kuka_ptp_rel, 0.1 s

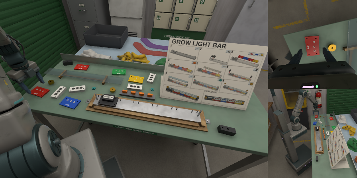R joints -2 30 6 110 -5 40 -32, 530 59 49, -1 0 -100, 68 -73 -1, 72. Torso joints 494. Base. Camera -132 -162 509, 62 -35 -71, -48 -88 1

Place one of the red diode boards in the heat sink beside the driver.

PTP_REL {A1 -0.22, A2 0.17, A3 -0.08, A4 0.00, A5 -0.06, A6 -0.34, A7 0.29}
